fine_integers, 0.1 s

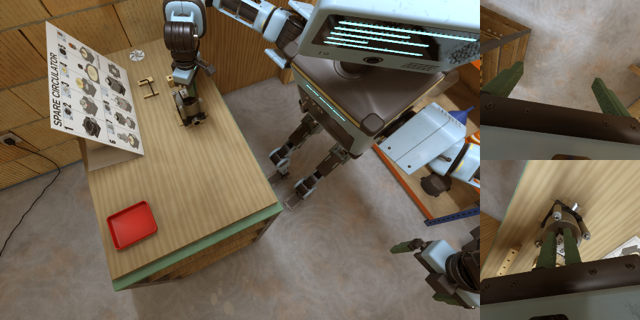R 431 -316 176, 0 1 -100, 79 61 0, 13. L 307 463 231, 0 0 -100, 0 100 0, 110. Base. Camera 646 215 838, -26 -32 -91, -81 59 3
43138,-31586,17585,-13800,-28163,-59,1285,30687,46308,23070,6,31408,-2,11000,0,0,0

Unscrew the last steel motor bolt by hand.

43762,-32611,17843,-20098,-24076,-12,1285,30676,46306,23134,3,31399,5,11000,-12,-7,-3
